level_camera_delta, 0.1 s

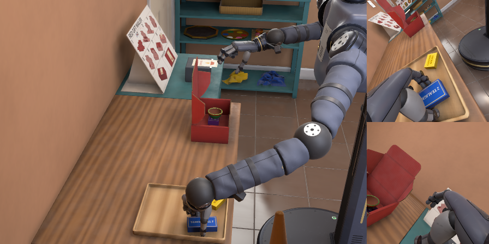R 188 800 1795, -56 82 -13, -80 -57 -18, 76, tips 15 1 124, 23 92 125, 6 92 125, -10 40 66, -21 39 59. L 55 943 1023, 0 100 0, 3 0 -100, 56, tips 15 -11 124, 24 -82 125, 6 -83 126, -10 -40 66, -22 -39 60. Base. Camera 1763, 0 51 86, 100 0 0

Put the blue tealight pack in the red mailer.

R500500500500500500499t500500500i500500500m500499500r500500500l500500500 L500500500500500500495t500496500i500504500m501505500r500500500l501499500
